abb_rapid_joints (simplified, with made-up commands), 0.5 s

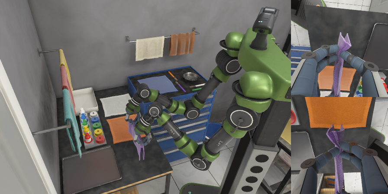R joints -15 22 102 11 -86 165, 604 -55 182, 0 -1 -100, -84 -54 0, 0, tips 0 -9 142, 12 9 144, -12 9 144. L joints -23 12 118 -31 -100 -142, 514 107 181, 0 0 -100, 87 49 0, 1, tips 0 9 142, 12 -9 144, -12 -9 144. Torso joints 713. Base. Camera 354 943 1104, 14 -80 -58, -98 -17 0
T_ROB_R: MoveAbsJ [-15.0,22.2,102.4,11.2,-85.9,165.1], v10, fine, tool0;
T_ROB_R: g_MoveTo 0.0;
T_ROB_R: Set_thumb [0.0,-8.5,142.0];
T_ROB_R: Set_index [11.5,8.7,144.2];
T_ROB_R: Set_middle [-11.5,8.6,144.1];
T_ROB_L: MoveAbsJ [-22.5,11.9,117.5,-31.2,-100.5,-141.8], v10, fine, tool0;
T_ROB_L: g_MoveTo 1.5;
T_ROB_L: Set_thumb [0.0,9.2,142.2];
T_ROB_L: Set_index [11.5,-9.4,144.4];
T_ROB_L: Set_middle [-11.5,-9.4,144.3];
Set_torso [713.0];
Set_base [0.0,0.0,0.0];

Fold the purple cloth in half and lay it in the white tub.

T_ROB_R: MoveAbsJ [-15.3,22.0,102.9,10.9,-86.1,165.4], v300, fine, tool0;
T_ROB_R: Set_thumb [0.0,14.4,127.9];
T_ROB_R: Set_index [11.5,-10.4,134.6];
T_ROB_R: Set_middle [-11.5,-10.3,134.6];
T_ROB_L: MoveAbsJ [-22.3,11.6,118.3,-31.1,-100.6,-142.0], v300, fine, tool0;
T_ROB_L: g_MoveTo 0.0;
T_ROB_L: Set_thumb [0.0,-15.0,127.5];
T_ROB_L: Set_index [11.5,10.6,134.4];
T_ROB_L: Set_middle [-11.5,9.8,135.0];
Set_base [66.4,-117.6,-0.7];
